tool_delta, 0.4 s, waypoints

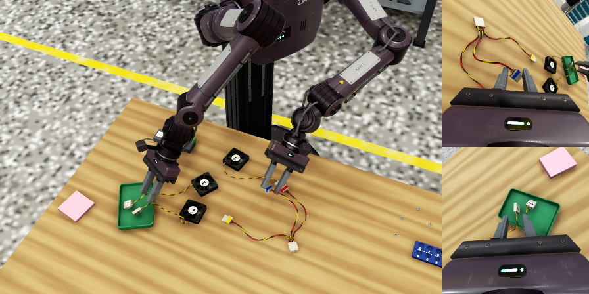R -265 1241 848, -47 76 -45, -55 14 82, 30. L 78 1241 860, -47 66 -59, -87 -45 20, 30. Camera 1308, -4 78 63, 100 5 0

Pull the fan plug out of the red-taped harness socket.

R477457473522498473510 L500492478491492466507
